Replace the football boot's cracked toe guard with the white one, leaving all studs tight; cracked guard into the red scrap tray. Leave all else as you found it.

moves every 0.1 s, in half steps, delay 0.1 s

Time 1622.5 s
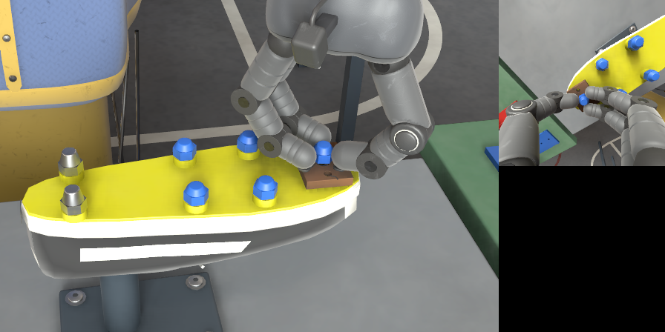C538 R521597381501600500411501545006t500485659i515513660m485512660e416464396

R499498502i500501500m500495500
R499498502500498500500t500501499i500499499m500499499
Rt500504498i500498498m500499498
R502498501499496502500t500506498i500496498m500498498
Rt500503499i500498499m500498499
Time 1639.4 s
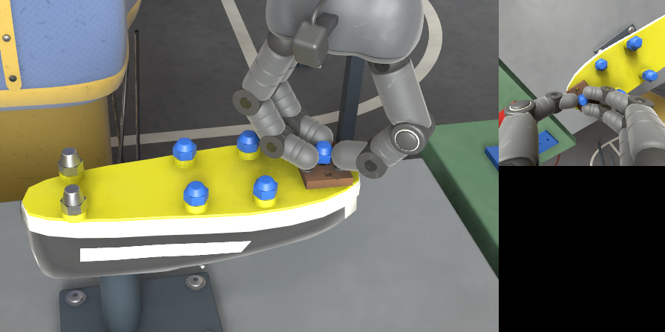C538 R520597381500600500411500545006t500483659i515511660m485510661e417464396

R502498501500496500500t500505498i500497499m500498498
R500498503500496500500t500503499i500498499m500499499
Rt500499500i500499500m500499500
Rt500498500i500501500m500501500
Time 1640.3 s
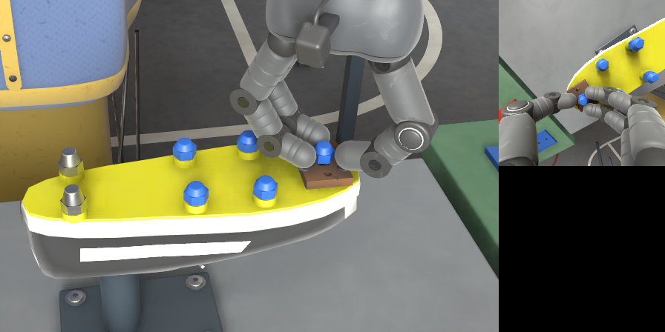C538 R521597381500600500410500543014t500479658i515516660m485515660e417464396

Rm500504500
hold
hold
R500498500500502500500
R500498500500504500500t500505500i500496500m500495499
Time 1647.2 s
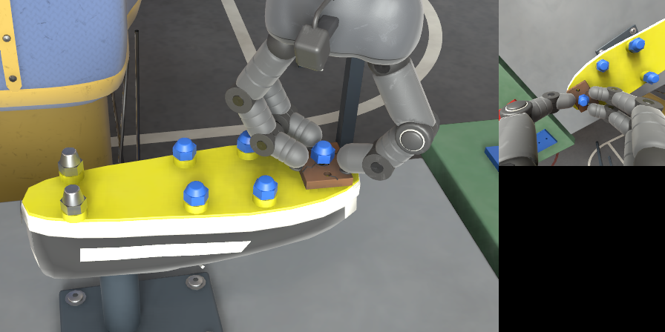C538 R520597381500600500410500543020t500478659i515520660m485521660e416464396

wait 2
R500498503500504500500
R500496503500508500500t500505500i500496500m500496500
R500496503500508500500i500495500m500495500
Rt500505500i500495500m500495500
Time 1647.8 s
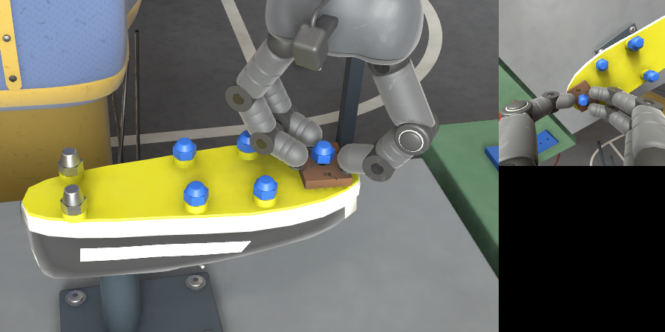C538 R521597381500600500411500546017t500480659i515519660m485519660e416464396

Rt500504500i500495500m500495500
Rt500503500i500495500m500495500
Rt500498500i500495500m500495500
Ri500495500m500495500
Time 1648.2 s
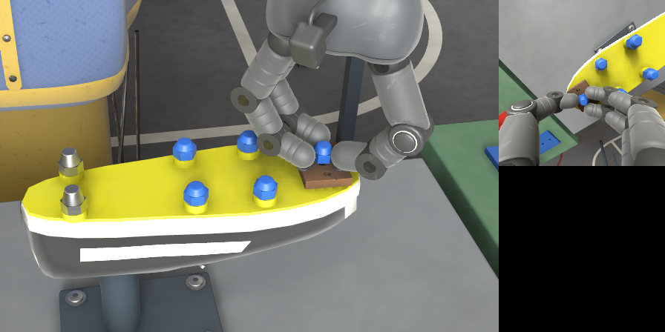C538 R521597381500600500412500547007t500484659i515514660m485514660e416464396

Ri500500499m500495500
R502498501500498500500t500501499i500499499m500499499
R502498501500496500500t500503499i500498499m500499499
R502498501499494502500t500505498i500496498m500498498
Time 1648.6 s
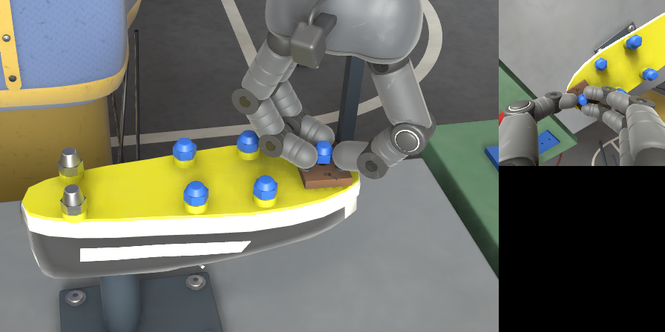C538 R521597381500600500411500546007t500482658i515512660m485511661e416464396

R500498503497494500500t500505498m500497498
R500498503498496499500t500502499i500499499m500500499
Rt500497500i500505500m500506500
Rt500494501i500509500m500509500
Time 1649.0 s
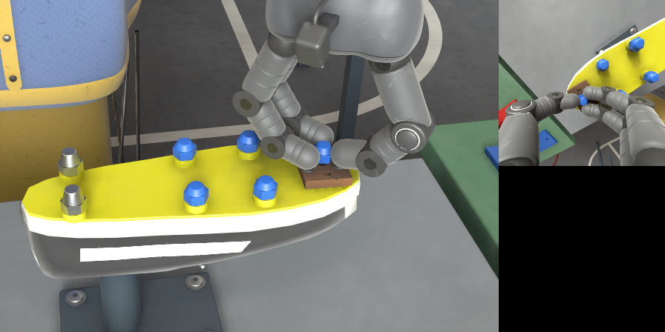C538 R521597381500600499410501543006t500484658i515512660m485512660e416463397

Rt500493501i500509500m500509500
Rt500496500
Rt500498500i500502500
hold
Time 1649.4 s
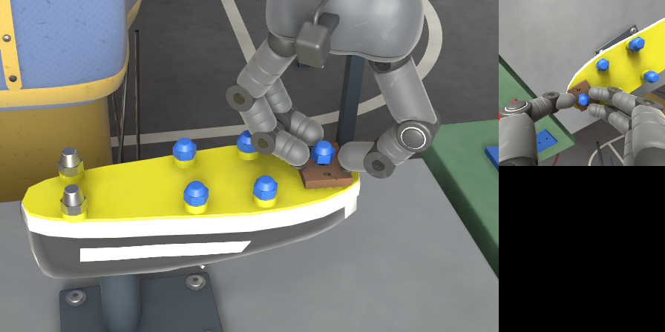C538 R521597381500600499410501543021t500478658i515521660m485521660e416463397

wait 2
R500498500500504500500
R500498500500508500500t500505500i500496500m500496500
Rt500506500i500495500m500495500
R499498502500504500500i500495500
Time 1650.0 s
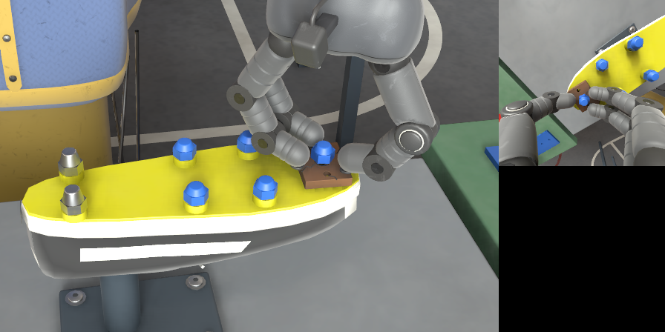C538 R521597380500600500411500546017t500480659i515519660m485519660e416464396

Rt500504500i500495500m500495500
Rt500503500i500495500m500495500
Rt500503500i500495500m500495500
Rt500498500i500495500m500501500
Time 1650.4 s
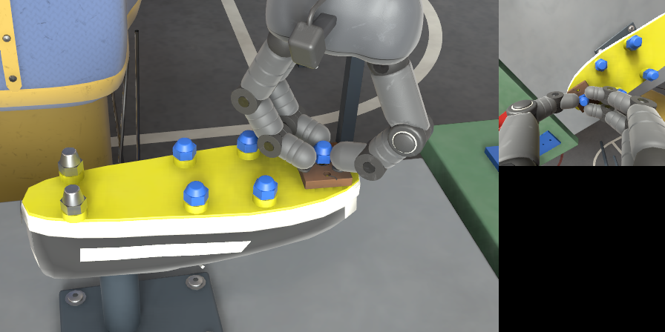C538 R521597380500600500412500547006t500485659i515512660m485514660e416464396

Ri500495500
R500500503500496500500t500501499i500500499m500498499
R500500503500494500500t500504498i500499498m500496498
R500498503500494500500m500496499
R500498503500494500500t500502499m500498499
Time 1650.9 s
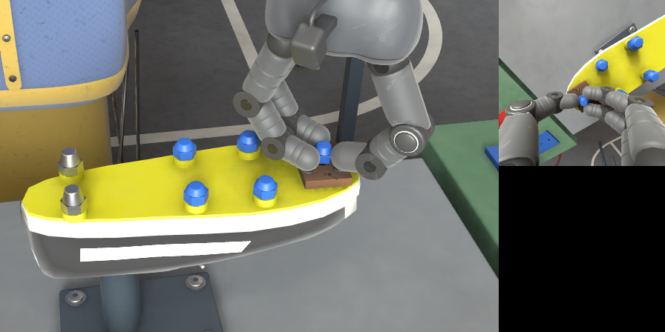C538 R521597380500600500411500545005t500484658i515511660m485514660e416464396

Rt500500499i500499500m500499500
Rt500498500i500501500m500502500
Rt500497500i500502500m500503500
Rt500496500i500504500m500505500
Rt500495500i500505500m500505500
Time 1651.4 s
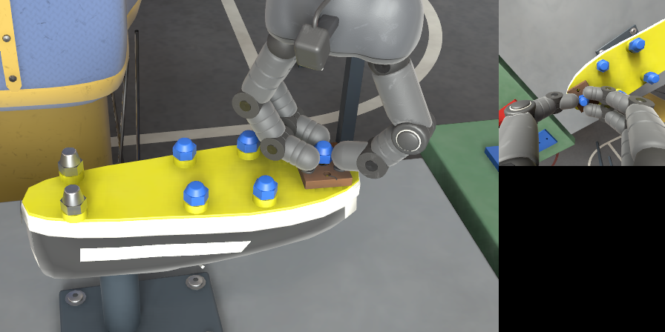C538 R521597381500600500410500543009t500482658i515512660m485515660e416464396

Ri500510500m500505500
Ri500507500
hold
hold
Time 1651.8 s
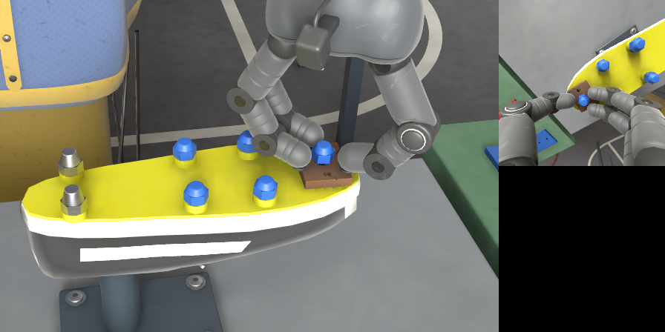C538 R521597381500600500410500543019t500478658i515520660m485520660e416464396

hold
R499496502500504500500
R499496502500508500500t500505500i500496500m500496500
R499498502500508500500t500506500m500495500
R500498503i500496500
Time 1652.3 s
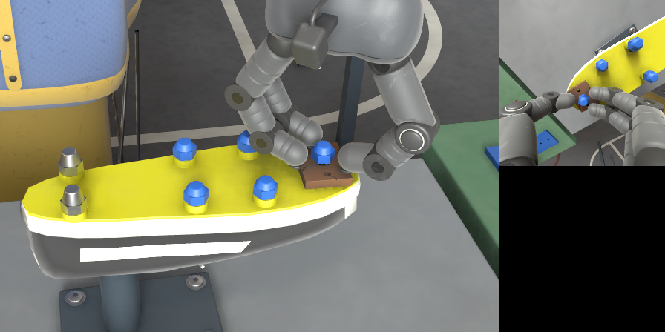C538 R520597380500600500411500546017t500480658i515519660m485519660e416464396

Rt500503500i500496500m500495500
Rt500503500i500496500m500495500
Ri500496500m500495500
Rt500498500i500496500m500495500
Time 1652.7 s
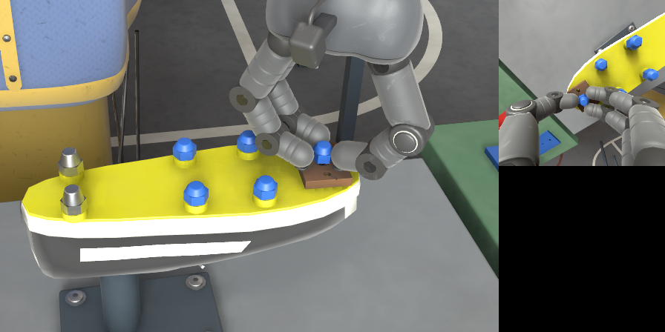C538 R521597381500600500412500547008t500484658i515515660m485514660e416464396

Ri500496501m500495500
R499498502500498500500i500495500m500494499
R499498502500496500500t500501500i500500499m500499499
R502498501500494500500t500504499i500500499m500498498
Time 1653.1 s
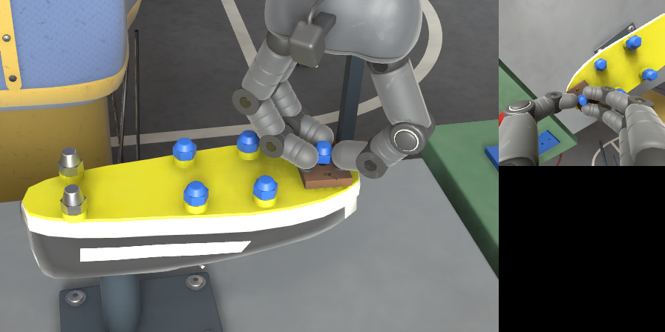C538 R520597381500600500411500546006t500482659i515510660m485510661e416464396

R502498501500494500500t500504498i500500499
Rt500501499i500501500m500500499
R499498502500498500500t500497500i500506500m500506499
Rt500494501i500509501m500509500
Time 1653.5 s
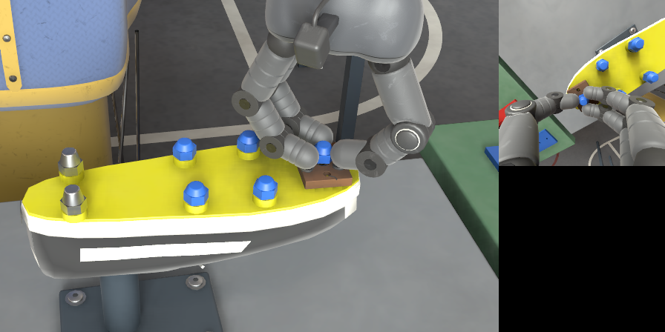C538 R521597381500600500410500543007t500483658i515513660m485512660e416464396

Ri500508500m500509500
hold
hold
hold
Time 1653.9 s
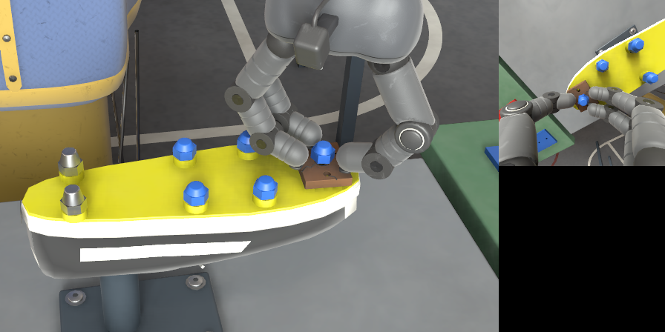C538 R520597381500600500410500543020t500478659i515521660m485521660e416464396

hold
R502498501500504500500
R502500501500508500500t500506500i500496500m500496500
R500500503t500507500i500495500m500495500
R500498503499504502500m500495500
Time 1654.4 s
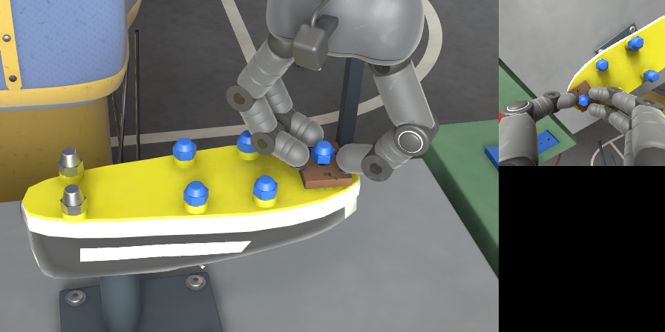C538 R521597380500600500411500546016t500481659i515519660m485519660e416464396

Rt500504500i500495500m500495500
Rt500498499i500495500m500495500
Rt500497499i500495500m500495500
Ri500495500m500495500
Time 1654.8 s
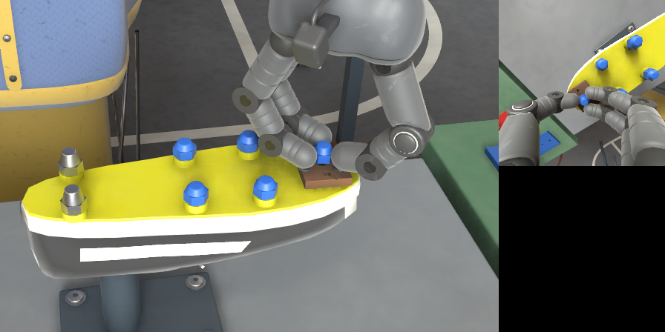C538 R521597381499600500412500547007t500484659i515513660m485514660e417464396

Ri500501500m500495500
R500498503498498499500m500494500
R502498501498494499500t500502499i500498499m500499498
R502500501500494500500t500504499i500496499m500498498
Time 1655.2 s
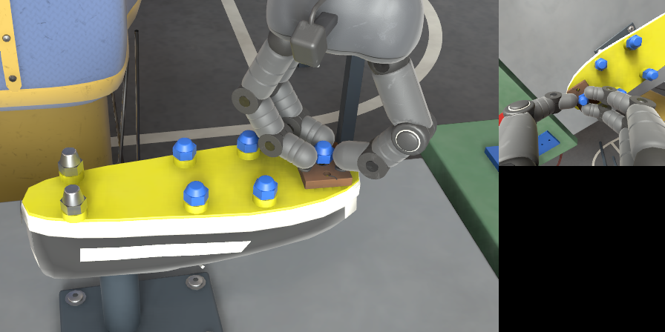C538 R521597381500600499411500546007t500482658i515513660m485510661e417464396

R502500501500494500500t500505498i500495498m500498497
Rt500501500i500499499m500500499
Rt500496501i500505500m500506500
Rt500494501i500509500m500509500
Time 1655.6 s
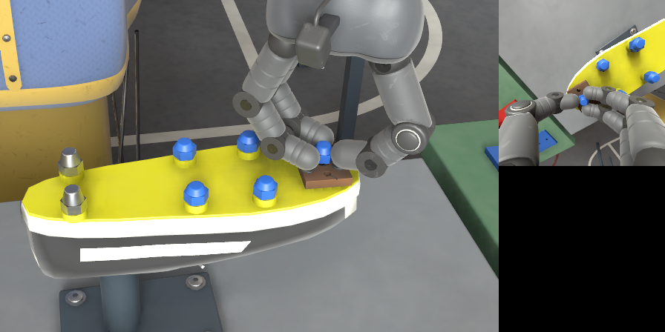C538 R521597381500600499410500543005t500484658i515512660m485511660e417464396

Rt500494501i500509500m500509500
hold
Ri500502500
hold
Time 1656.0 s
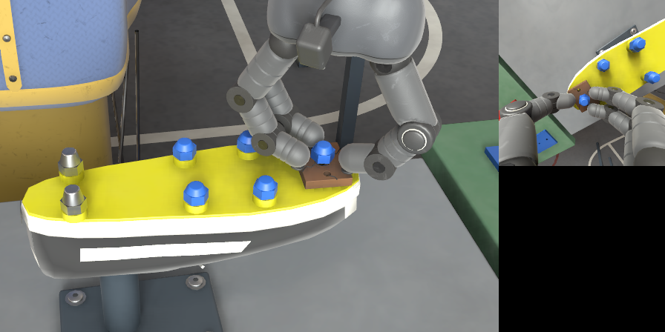C538 R521597381500600499410500543021t500478659i515521660m485521660e417464396

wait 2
R499496502500504500500
R496496502500508500500t500505500i500496500m500496500
R498498503500508500500t500506500i500495500m500495500
R499498502
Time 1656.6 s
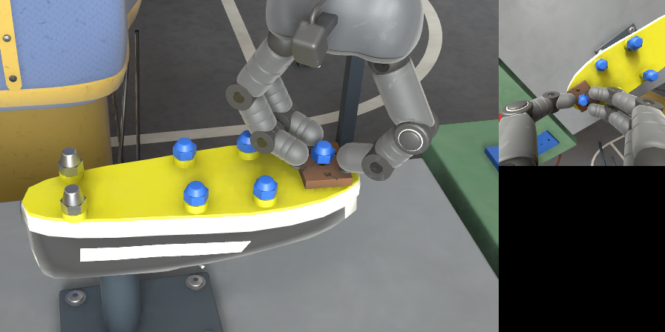C538 R520597381500600499411500546015t500481659i515518660m485518660e416464396

Rt500504500i500495500m500495500
Rt500503500i500495500m500495500
Rt500498500i500495500m500495500
Ri500495500m500495500
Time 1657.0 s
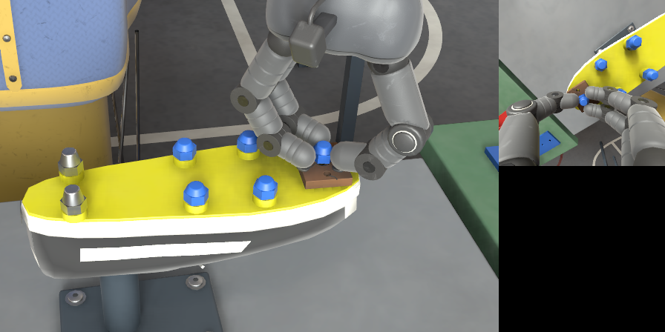C538 R521597381500600499412500547007t500484659i515513660m485514660e416464396

Ri500495501m500495500
R500498503500498500500i500500501m500495500
R502498501500496500500t500502499i500500499m500499499
R502498501500494500500t500504498i500499498m500498498
R502498501500494500500t500505498i500498498m500498497e503498505
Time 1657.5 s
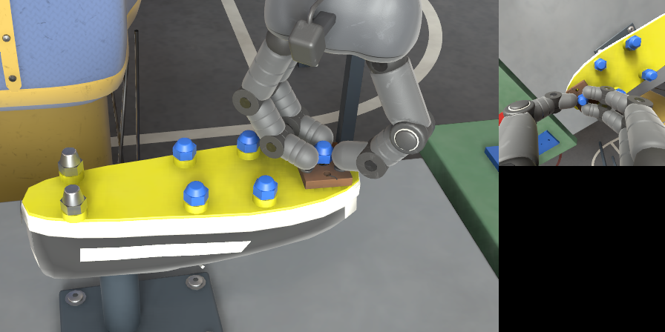C538 R520597381500600499411500546006t500482659i515510661m485510661e416464396

R500498503500496500500t500502499i500500499m500500498
R500498503500498500500t500497500i500506500m500506499
Rt500494500i500509500m500509500
Rt500494501i500509501m500509501
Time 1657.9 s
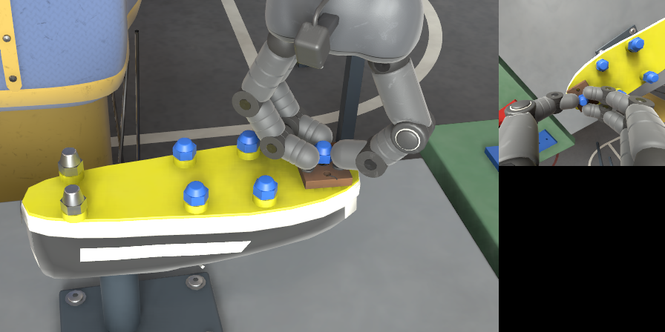C538 R521597381500600500410500543006t500483658i515512660m485512659e417463397

hold
Rm500502500
Ri500501500
hold
hold
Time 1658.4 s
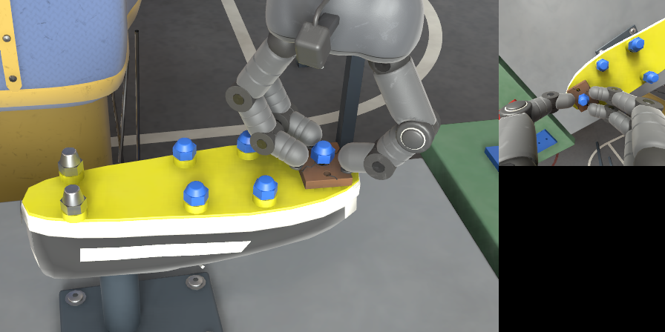C538 R521597381500600500410500543021t500477659i515521660m485520660e417463397

hold
R499498502500504500500t500501500
R500498500500508500500t500505500i500495500m500496500
R500498500500508500500t500506500m500495500
Ri500495500
Rt500504500i500495500m500495500
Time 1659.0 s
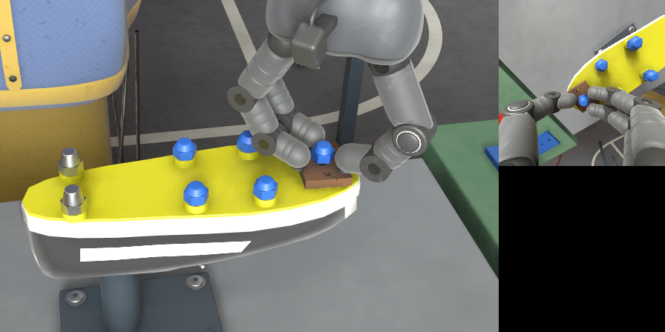C538 R521597380500600500411500546014t500481659i515517660m485518660e417464396

Rt500503500i500495500m500495500
Rt500503500i500495500m500495500
Rt500498500i500495500m500495500
Rt500498499i500495499m500494499
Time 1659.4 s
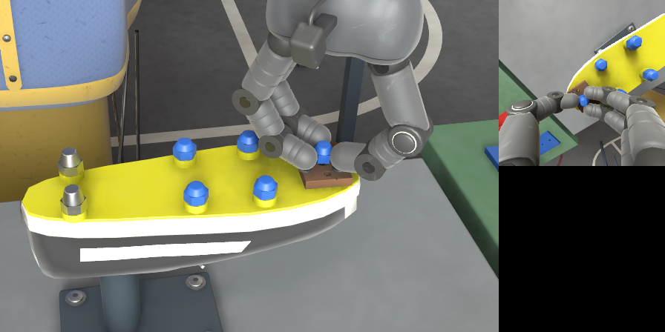C538 R521597380500600500412500547006t500484659i515512660m485513660e417464396

R500498503500498500500i500500499m500494499
R502498501500496500500t500503499i500499499m500499499
R502498501500494500500t500505498i500498498m500499498
R502498501500494500500
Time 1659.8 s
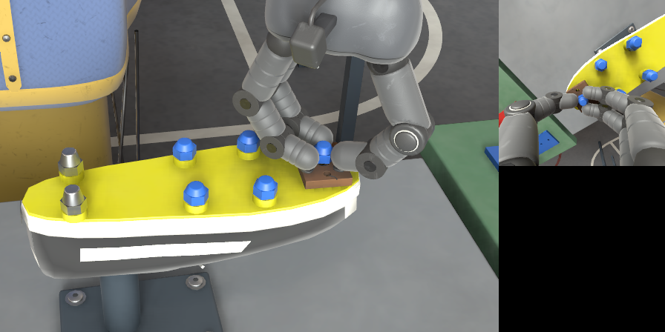C538 R520597381500600500410500545005t500484658i515510660m485512661e417464396

Rt500500499i500499500m500499500
R499496502500498500500t500497500i500501500m500500501
Rt500495500i500502500m500501500
Rt500495500i500504500m500503500
